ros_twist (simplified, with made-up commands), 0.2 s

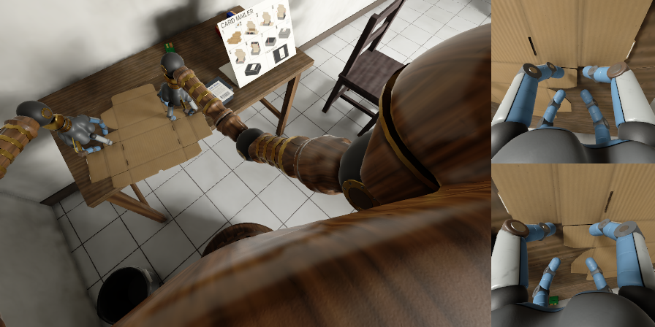R 827 -55 833, 21 14 -97, 69 68 25, 93, tips 0 -58 179, 55 0 179, 0 55 179, -55 0 179. L 826 319 829, 20 -15 -97, -65 72 -25, 57, tips 0 39 180, 37 0 179, 0 -37 179, -37 0 179. Base. Camera 88 -26 1632, 37 -20 -91, -47 -88 0

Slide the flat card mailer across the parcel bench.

right_twist: {linear: {x: 0.002, y: 0.000, z: -0.002}, angular: {x: 0.00, y: 0.00, z: 0.00}}
right_gripper: {position: 0.096}
right_thumb: {thumb_x: 0.000, thumb_y: 0.000, thumb_z: 0.000}
right_index: {index_x: 0.000, index_y: 0.000, index_z: 0.000}
right_middle: {middle_x: 0.000, middle_y: 0.000, middle_z: 0.000}
right_ring: {ring_x: 0.000, ring_y: 0.000, ring_z: 0.000}
left_twist: {linear: {x: 0.001, y: 0.000, z: -0.002}, angular: {x: 0.00, y: 0.00, z: 0.00}}
left_gripper: {position: 0.059}
left_thumb: {thumb_x: 0.000, thumb_y: -0.003, thumb_z: -0.005}
left_index: {index_x: 0.000, index_y: 0.000, index_z: 0.000}
left_middle: {middle_x: 0.000, middle_y: 0.000, middle_z: 0.000}
left_ring: {ring_x: 0.000, ring_y: 0.000, ring_z: 0.000}
cmd_vel: {linear: {x: -0.199, y: -0.019}, angular: {z: -0.01}}
